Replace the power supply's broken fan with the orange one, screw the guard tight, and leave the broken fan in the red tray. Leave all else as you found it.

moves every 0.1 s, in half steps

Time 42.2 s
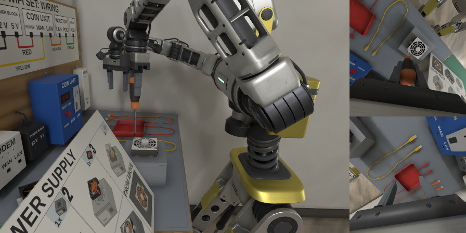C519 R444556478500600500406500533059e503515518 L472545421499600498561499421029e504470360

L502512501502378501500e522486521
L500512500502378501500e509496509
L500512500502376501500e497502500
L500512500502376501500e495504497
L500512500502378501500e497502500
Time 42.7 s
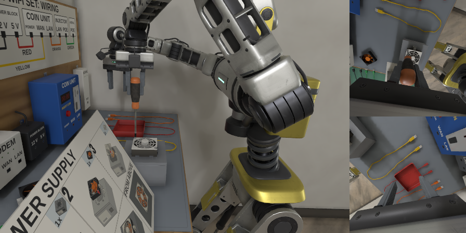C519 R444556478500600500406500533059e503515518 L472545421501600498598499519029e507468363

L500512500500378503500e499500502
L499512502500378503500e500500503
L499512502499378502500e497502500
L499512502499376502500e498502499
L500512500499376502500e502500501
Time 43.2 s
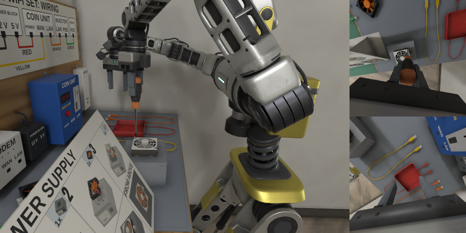C519 R444556478500600500406500533059e503515518 L472545421502600500526500596029e506468362

L500512500499378502500e505498503
L500512500499378502500e505498503
L500512500499378502500e502498504
L498512499500378500500e502498504
L498512499500376500500e502498504
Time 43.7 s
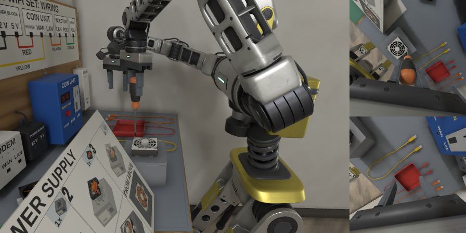C519 R444556478500600500406500533059e503515518 L472545421500600502426499567029e508467362

L500512500498402499500e503500507
L500512500498452499500e501502506
L501512498498486499500
L501512498
hold
L501506498
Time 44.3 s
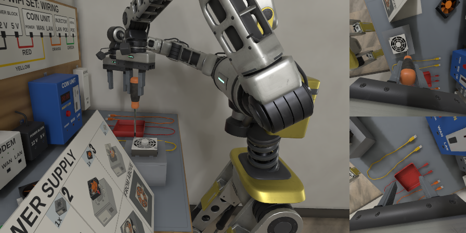C519 R444556478500600500406500533059e503515518 L472545421500600502408499539029e509467363

L501496498
L501490498498524499500
L500490500500564500500
L500496500500594500500
L500498500501604498500
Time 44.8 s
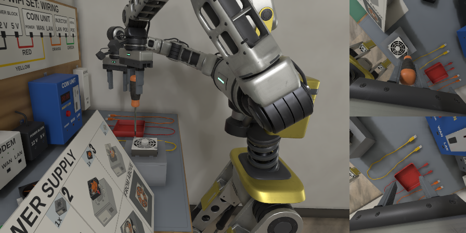C519 R444556478500600500406500533059e503515518 L472543421501600501438500578029e505469360

L500498500500608500500
L498498499500610500500
L500498500500610500500
L500500500500608500500e475524490
L500500500500608500500
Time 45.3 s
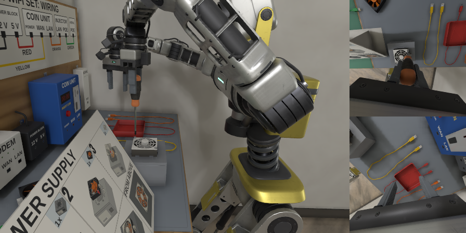C519 R444556478500600500406500533059e503515518 L472543421501600500532500595029e497476355

L500498500500610500500
L498498499498610499500
L498500499498610499500
L500500500500610500500e482524494
L500500500500608500500
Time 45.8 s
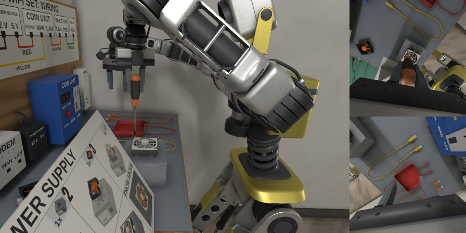C519 R444556478500600500406500533059e503515518 L472543421500600498597500523029e491484352

L500498500500608500500
L500500500498610499500
L500500500498610499500e485522497
L499500502500608500500
L500500500500608500500
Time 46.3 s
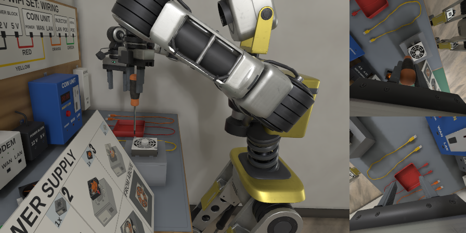C519 R444556478500600500406500533059e503515518 L472543421498600499572500431029e486490351

L500500500498608499500
L498500499498606499500e491520499
L499502502500606497500
L500504500500604500500
L500504500500600500500
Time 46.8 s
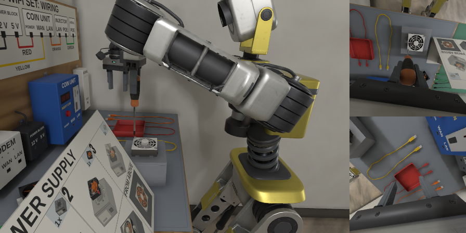C519 R444556478500600500406500533059e503515518 L471543421498600500484500401029e483496350

L500506500500588500500
L500506503500570500500
L502506501500546500500
L500502500500522500500
hold
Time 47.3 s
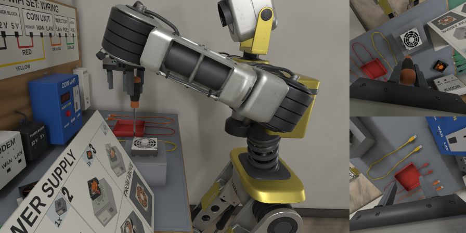C519 R444556478500600500406500533059e503515518 L471544421498600501442500418029e482501350

hold
hold
L501504498
L501508498
L501510498
L502512501498492499500e502496501
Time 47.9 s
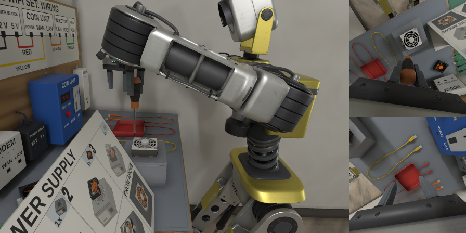C519 R444556478500600500406500533059e503515518 L472545421498600501443500418029e481501350

L500512500498450499500
L500512500498406499500
L501512498500382500500
L501512498500378500500
L501512498501376498500e509478501
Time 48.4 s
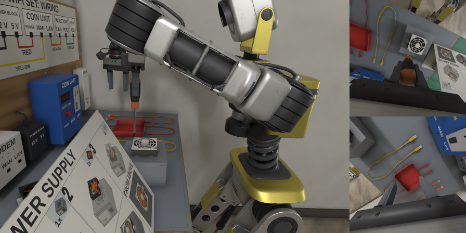C519 R444556478500600500406500533059e503515518 L472545421498600499528500404029e483496350

L500512500501376498500e512474504
L500512500501376498500e512476504
L500512500501376498500e512478504
L500508497500376500500
L501506498499378502500
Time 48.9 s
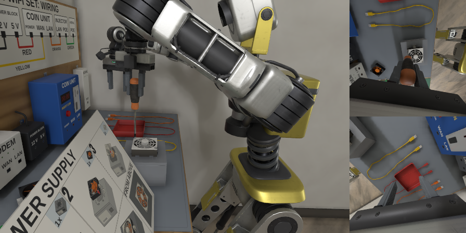C519 R444556478500600500406500533059e503515518 L472545421500600499599500484029e487489351

L503506500497378500500
L501506498498376499500e520470510
L501506498498376499500
L503506500498376499500
L504506501498378499500
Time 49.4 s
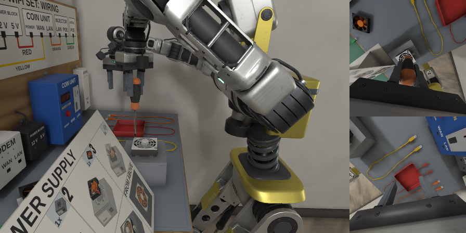C519 R444556478500600500406500533059e503515518 L472545421501600500557500582029e492482352

L504506501498378499500e527466514
L503506500498378499500
L502508501498376499500
L502508501500376500500
L502506501500378500500
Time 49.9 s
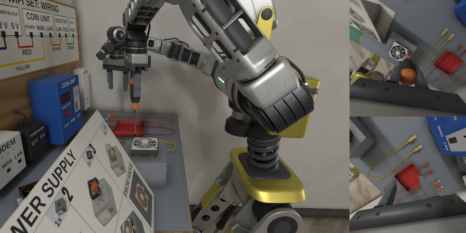C519 R444556478500600500406500533059e503515518 L472545421501600501452499588029e499473356

L502508501501378498500e539470528
L500508503501384498500
L502508501500426500500
L502508501500472500500
hold
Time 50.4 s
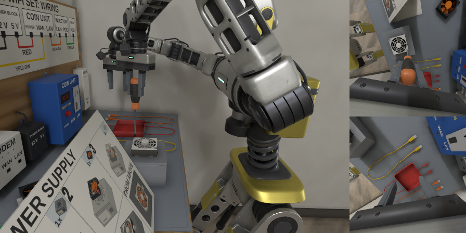C519 R444556478500600500406500533059e503515518 L472545421500600501408499539029e507468361

hold
L500498503
L500490503498508499500
L502490501498550499500
L501494498500594500500
R498500499 L500500497500616500500
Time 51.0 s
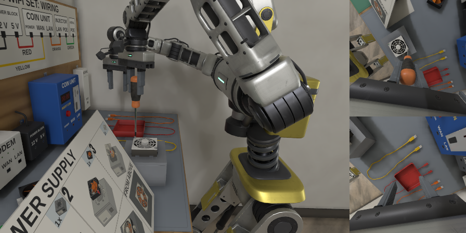C519 R444556478500600500406500533059e503515518 L472544421501600501427500568029e504470359

L498500499500622500500
L500500500500622500500
L501498498500622500500
L500500497498622499500e473528486
L498500499498622499500
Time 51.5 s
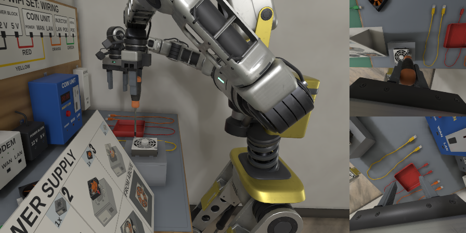C519 R444556478500600500406500533059e503515518 L472544421501600500530500596029e495478353

L500500500500620500500
L500500500500620500500
L500500500500622500500e480528493
L499500502498622499500
L500500500498622499500
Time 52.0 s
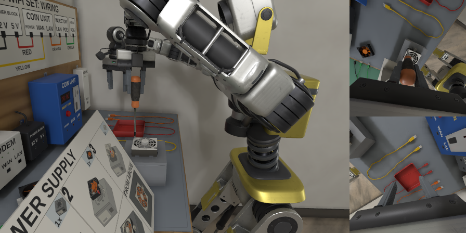C519 R444556478500600500406500533059e503515518 L472544421500600499599501516029e489486351

L498500499500622497500
L498500499501622498500e485526494
L499500502500622500500
L500500503500622500500
L500500503498622499500
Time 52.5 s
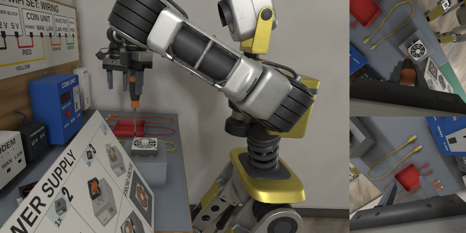C519 R444556478500600500406500533059e503515518 L472544421499600499557500418029e484494350

L500500500498622499500
L500500500500622500500e491520499
L500500500500622500500
L500502500500614500500
L500508503500574500500
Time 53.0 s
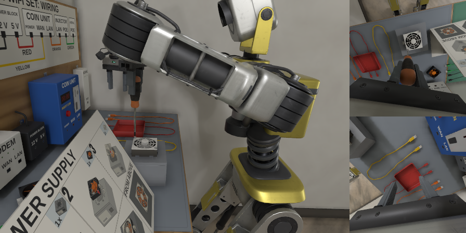C519 R444556478500600500406500533059e503515518 L472544421499600501453500412029e482500350

L499514502500520500500
L500510500500456500500
L500506500500404500500
L498506499500380500500e510474500
L498504499500376500500
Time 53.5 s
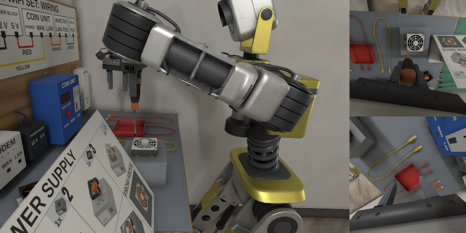C519 R444556478500600500406500533059e503515518 L472545421499600500495500400029e482498350

L501504498500376500500
L501504498499376502500
L501504498500376500500
L501504498500376500500e515470503
L501504498500376500500
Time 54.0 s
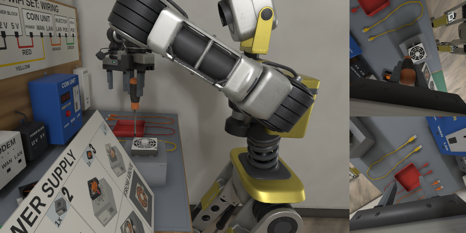C519 R444556478500600500406500533059e503515518 L472545421499600500588500452029e485492350

L500504500500376500500
L500504500500376500500
L501504498500376500500e521468508
L503504500500376500500
L502504501498376499500
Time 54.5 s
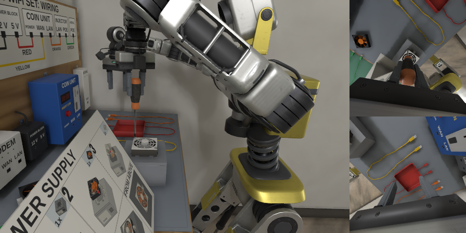C519 R444556478500600500406500533059e503515518 L472545421500600500582500558029e490484351

L502504501498376499500
L502504501500376500500e527466514
L503504500500376500500
L502504501500374500500
L502504501498376499500
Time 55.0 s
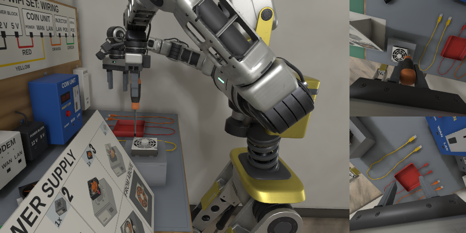C519 R444556478500600500406500533059e503515518 L472545421500600501483499599029e497476355

L502504501498376499500e536468526
L500504500500376500500
L500504500500384500500
L500504500500426500500
L500504500498470499500
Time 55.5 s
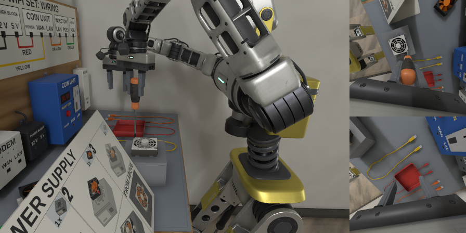C519 R444556478500600500406500533059e503515518 L472545421500600501409499542029e505469360

hold
hold
L501496498
L501490498500508500500
L500490500498550499500
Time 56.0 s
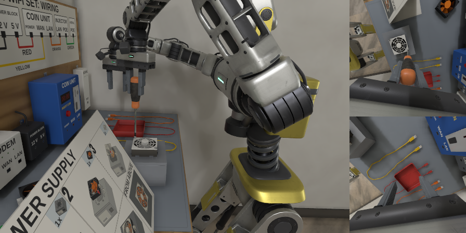C519 R444556478500600500406500533059e503515518 L472544421500600501411500545029e506469360

L500494500498594499500
L500500500501616498500
L500500500501620498500e469526478
L501500498500622500500
L500500500500622500500
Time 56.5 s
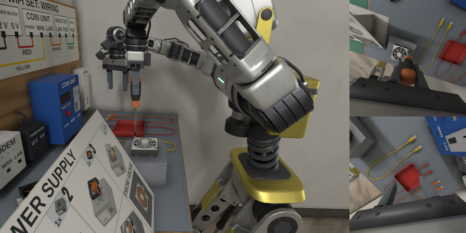C519 R444556478500600500406500533059e503515518 L472544421501600500496500600029e497475355

L498500499500622500500
L498500499500622500500
L500500500500622500500
L500500500500622500500e480528493
L500500500498622499500
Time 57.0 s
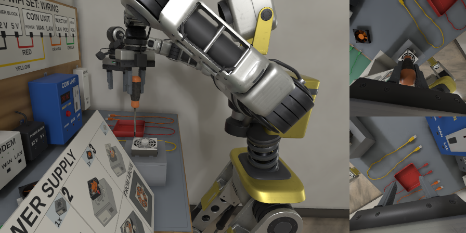C519 R444556478500600500406500533059e503515518 L472544421500600499588500547029e490484352

L500500500498622499500
L498500499501622498500
L498500499501622498500e485524494
L500500500500622500500
L500500503500622500500
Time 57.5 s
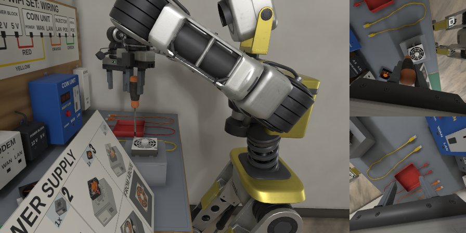C519 R444556478500600500406500533059e503515518 L472544421499600499581500441029e486491350

L499500502498622499500
L497500500498622499500
L502500501500622500500
L502500501500622500500e493518500
L500500500500622500500
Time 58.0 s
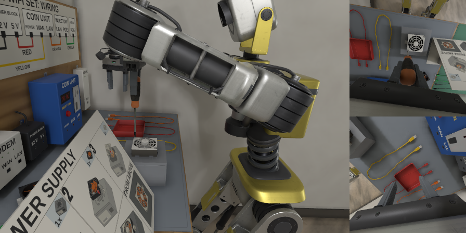C519 R444556478500600500406500533059e503515518 L472544421499600500483500402029e482498350

L499500502500614500500
R500500500 L500508500498572499500
L502514501499520502500
L502510501499456502500
L498506499500404500500
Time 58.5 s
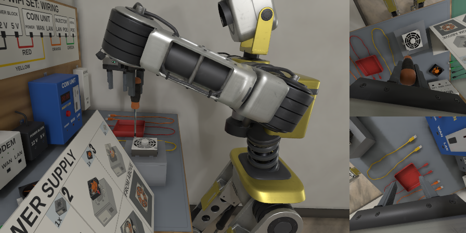C519 R444556478500600500406500533059e503515518 L472545421499600500463500407029e481501350

L498506499500380500500e508478499
L498504499500376500500
L500504497500376500500
L500504497500376500500
L501504498500376500500e514470500
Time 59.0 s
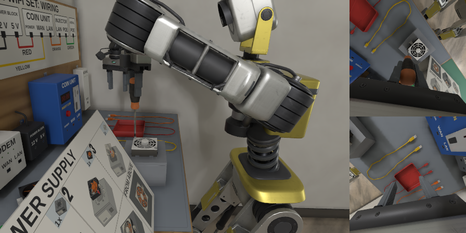C519 R444556478500600500406500533059e503515518 L472545421499600500567500426029e484496350

L501504498500376500500
L503504500499376502500
L501504498500376500500
L501504498500376500500
L500504500500376500500e520468507
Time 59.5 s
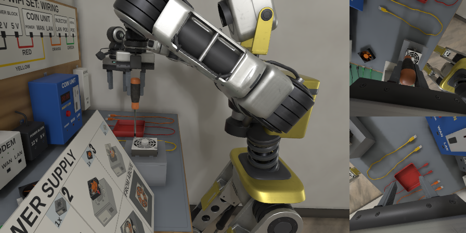C519 R444556478500600500406500533059e503515518 L472545421500600500596500528029e487489350

L502504501498376499500
L502504501500376500500
L503504500500376500500
L502504501500376500500e525466513
L502504501500376500500
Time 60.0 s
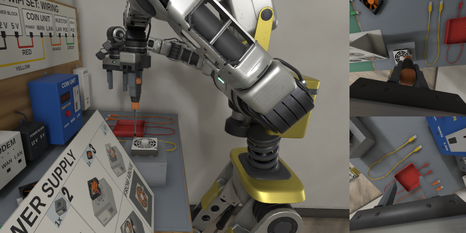C519 R444556478500600500406500533059e503515518 L472545421501600500517500599029e493480353

L502504501498376499500
L502504501500376500500
L502504501500376500500
L500504500500376500500e537468527
L499504502498384499500
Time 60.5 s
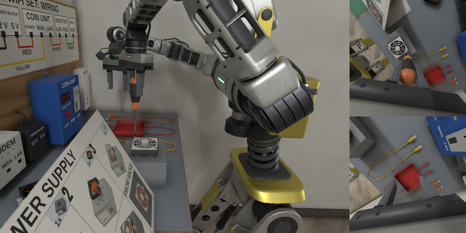C519 R444556478500600500406500533059e503515518 L472545421500600501419500558029e501472357

L500504500498426499500
hold
L501504498500494500500
hold
hold
L500496500
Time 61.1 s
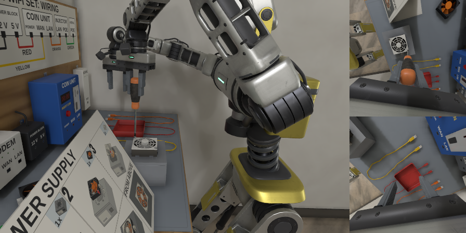C519 R444556478500600500406500533059e503515518 L472545421500600501408499539029e505469359

L500490500498508499500
L500490500498550499500
L501496498500594500500
L501498498501618498500
L501500498501622498500
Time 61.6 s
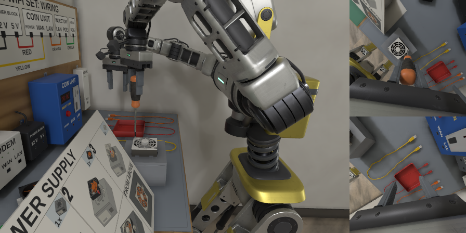C519 R444556478500600500406500533059e503515518 L472544421501600500444500583029e500473356

L500500500500622500500
L498500499500622500500e474526489
L500500500500622500500
L500500500500620500500
L498500499500622500500
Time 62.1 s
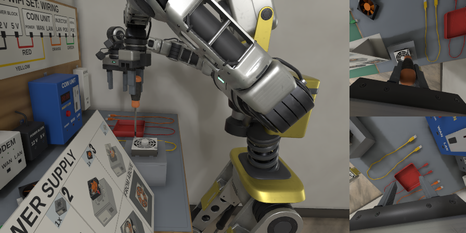C519 R444556478500600500406500533059e503515518 L472544421501600499550500587029e492481352

L498500499500622500500
L500500500500622500500
L500500500498622499500e485526497
L500500500498622499500
L499500502500622500500
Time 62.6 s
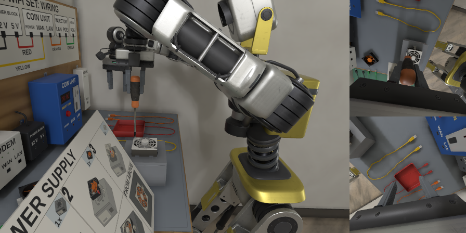C519 R444556478500600500406500533059e503515518 L472544421500600499600500493029e487489351

L497500500500622500500
L498500499498622499500
L500500500498622499500e489522502
L500500503500622500500
L500500503500622500500
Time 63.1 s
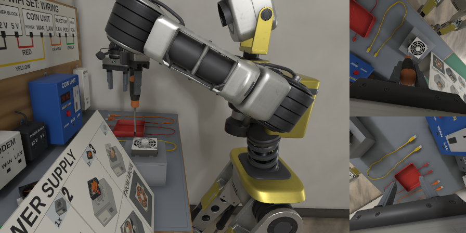C519 R444556478500600500406500533059e503515518 L472544421499600500537500407029e483496350

L500500500498622499500
L500500500498622499500
L502500501498614499500e494516501
L502508501500572500500
L500512500500520500500
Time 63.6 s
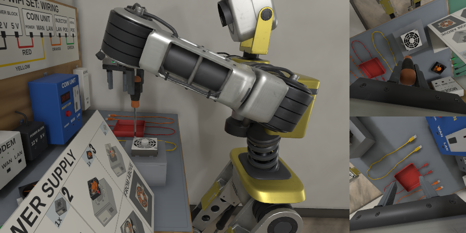C519 R444556478500600500406500533059e503515518 L472544421499600500444500417029e481502350

L498510499500456500500
L500506500500406500500
L500506500500380500500
L500504500500376500500
L498504499500376500500e510474500
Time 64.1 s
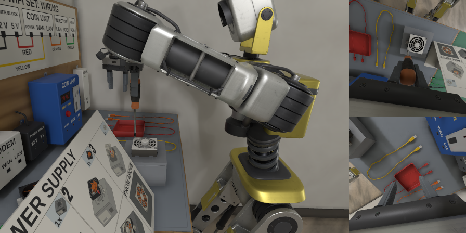C519 R444556478500600500406500533059e503515518 L472545421499600500518500402029e482499350

L501504498500376500500
L501504498500376500500
L501504498500376500500
L501504498500376500500e515470503
L501504498500376500500
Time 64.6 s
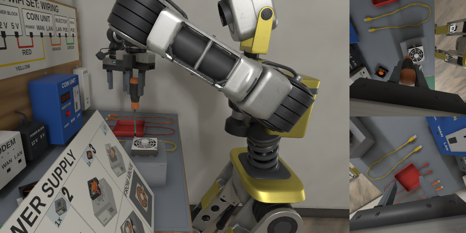C519 R444556478500600500406500533059e503515518 L472545421500600499596500473029e485492350

L502504501500376500500
L502504501500376500500
L502504501500376500500e521468508
L502504501500376500500
L502504501500376500500
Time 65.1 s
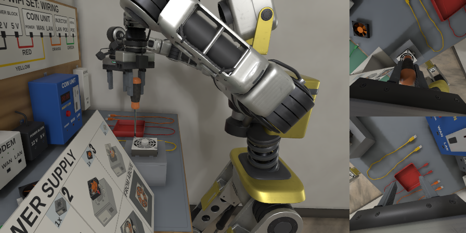C519 R444556478500600500406500533059e503515518 L472545421500600500566500575029e490484351

L502504501500376500500
L502504501500376500500
L502504501500376500500e528466515
L500504500500376500500
L500504500500376500500
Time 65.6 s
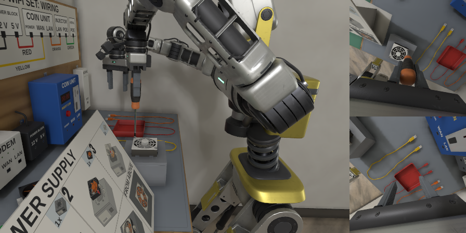C519 R444556478500600500406500533059e503515518 L472545421500600501462499592029e497476354

L500504500498376499500
L500504500498384499500
L500504500498426499500
L500504500500470500500
hold
